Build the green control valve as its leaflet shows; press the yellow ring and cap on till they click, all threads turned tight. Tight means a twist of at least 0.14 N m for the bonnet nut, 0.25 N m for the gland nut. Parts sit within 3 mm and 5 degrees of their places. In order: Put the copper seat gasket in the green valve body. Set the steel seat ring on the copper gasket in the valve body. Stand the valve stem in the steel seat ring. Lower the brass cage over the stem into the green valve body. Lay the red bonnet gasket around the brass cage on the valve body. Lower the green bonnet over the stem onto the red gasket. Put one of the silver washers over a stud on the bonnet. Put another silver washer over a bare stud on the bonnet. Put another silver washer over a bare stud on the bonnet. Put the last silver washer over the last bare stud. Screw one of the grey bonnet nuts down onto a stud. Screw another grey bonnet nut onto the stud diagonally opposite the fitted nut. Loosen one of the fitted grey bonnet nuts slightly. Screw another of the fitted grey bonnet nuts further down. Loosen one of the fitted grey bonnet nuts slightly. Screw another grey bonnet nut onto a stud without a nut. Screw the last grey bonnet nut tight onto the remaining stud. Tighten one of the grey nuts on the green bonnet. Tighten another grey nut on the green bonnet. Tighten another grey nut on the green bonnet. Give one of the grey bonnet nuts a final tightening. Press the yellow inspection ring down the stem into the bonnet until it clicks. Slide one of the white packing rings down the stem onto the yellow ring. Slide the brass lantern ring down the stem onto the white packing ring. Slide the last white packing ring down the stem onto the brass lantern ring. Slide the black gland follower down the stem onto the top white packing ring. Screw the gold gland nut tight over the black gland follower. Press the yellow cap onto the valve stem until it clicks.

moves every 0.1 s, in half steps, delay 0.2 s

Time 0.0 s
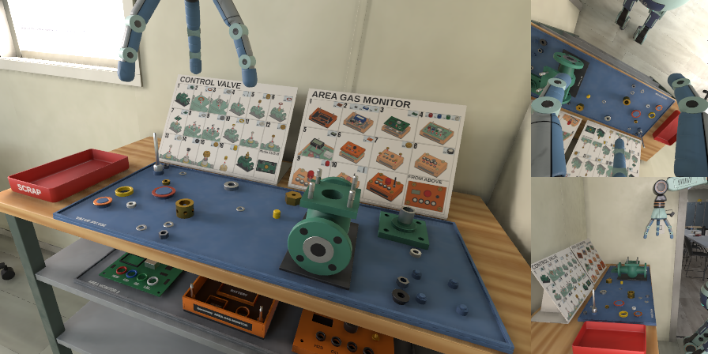C524 R476509353501600501407500536142t500418647i571541647m429541647e453437270

hold
B505502500
B517507500
B531512500
B542517500
B546518500
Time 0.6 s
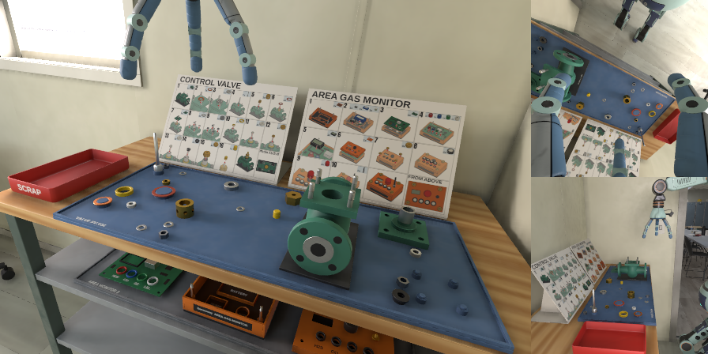C524 R476509357501600501407500536142t500418647i571541647m429541647e453437273

B541516500
B529512500
B513505500
hold
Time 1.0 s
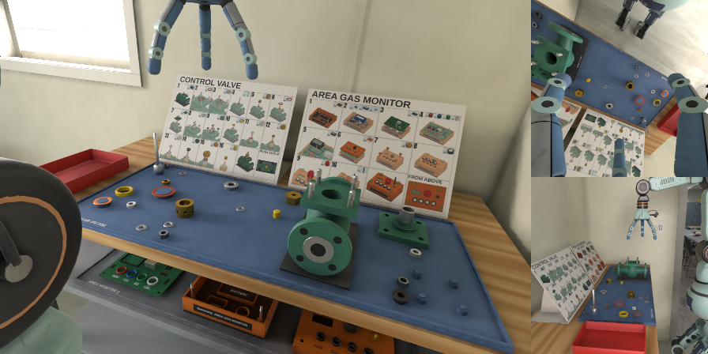C524 R476509379501600500407500536142t500418647i571541647m429541647e453437293

hold
hold
hold
hold
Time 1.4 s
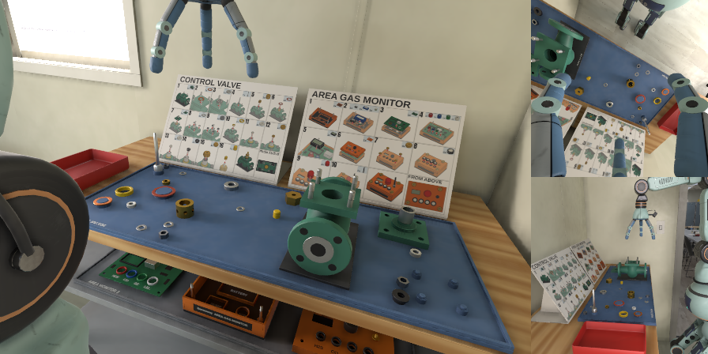C524 R476509379501600501407500536142t500418647i571541647m429541647e453437296

hold
hold
hold
hold
